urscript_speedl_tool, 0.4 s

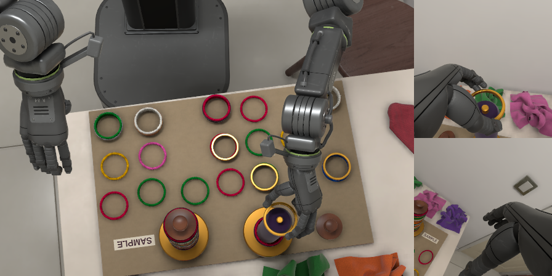R -206 901 236, 0 100 0, 2 0 -100, 81, tips 13 -10 103, 18 89 104, 3 90 105, -11 90 102, -24 88 86. L 140 1123 141, -47 78 -42, -60 7 79, 56, tips 13 -6 105, 20 -74 106, 5 -75 105, -8 -35 50, -18 -34 45. Camera 1370, 1 97 25, 100 -1 0

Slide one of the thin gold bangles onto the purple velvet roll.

speedl(in_tool([0.000, 0.000, 0.000, 0.00, 0.00, 0.00]), a=5) # right
rq_move(0) # right
set_thumb([0.000, 0.000, 0.000]) # right
set_index([0.000, 0.000, 0.000]) # right
set_middle([0.000, 0.000, 0.000]) # right
set_ring([0.000, 0.000, 0.000]) # right
set_little([0.000, 0.000, 0.000]) # right
speedl(in_tool([-0.021, 0.000, 0.024, 0.00, 0.00, 0.00]), a=5) # left
rq_move(125) # left
set_thumb([0.000, 0.000, 0.000]) # left
set_index([0.000, 0.000, 0.000]) # left
set_middle([0.000, 0.000, 0.000]) # left
set_ring([0.000, 0.000, 0.000]) # left
set_little([0.000, 0.000, 0.000]) # left
